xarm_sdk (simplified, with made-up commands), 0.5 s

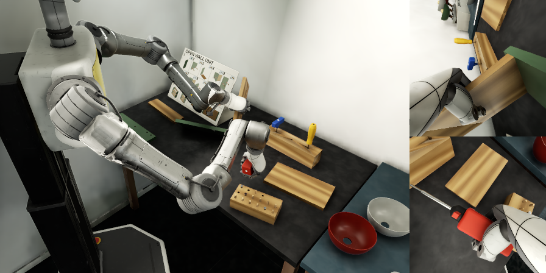R 620 -42 838, -36 57 -74, 51 -54 -67, 0, tips 17 40 129, 24 58 132, 5 49 130, -11 57 130. L 719 278 892, 42 59 -69, -81 58 0, 10, tips 15 -30 134, 25 -56 136, 6 -56 135, -11 -56 132. Base. Camera 204 -923 1736, 21 76 -61, 96 -27 0
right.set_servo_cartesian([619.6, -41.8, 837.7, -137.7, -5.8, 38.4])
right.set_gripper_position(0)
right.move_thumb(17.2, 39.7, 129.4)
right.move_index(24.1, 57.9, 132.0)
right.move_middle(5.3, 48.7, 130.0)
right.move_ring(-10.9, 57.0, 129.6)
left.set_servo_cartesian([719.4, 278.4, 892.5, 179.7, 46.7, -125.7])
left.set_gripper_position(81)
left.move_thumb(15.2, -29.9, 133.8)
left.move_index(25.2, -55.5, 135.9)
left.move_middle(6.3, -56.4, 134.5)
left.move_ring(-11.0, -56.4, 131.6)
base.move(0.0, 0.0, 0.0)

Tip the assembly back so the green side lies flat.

right.set_servo_cartesian([619.5, -42.0, 837.8, -137.9, -5.9, 38.4])
right.move_thumb(16.2, 60.7, 122.5)
right.move_index(21.9, 43.9, 126.7)
right.move_middle(5.3, 48.0, 129.6)
right.move_ring(-10.8, 55.6, 129.1)
left.set_servo_cartesian([687.4, 232.8, 892.9, 179.8, 68.3, -125.1])
left.set_gripper_position(0)
left.move_thumb(22.2, -69.7, 116.9)
left.move_index(20.0, -34.8, 125.8)
left.move_middle(5.8, -47.9, 129.8)
left.move_ring(-10.9, -52.9, 130.1)
base.move(-0.1, -0.2, 0.0)
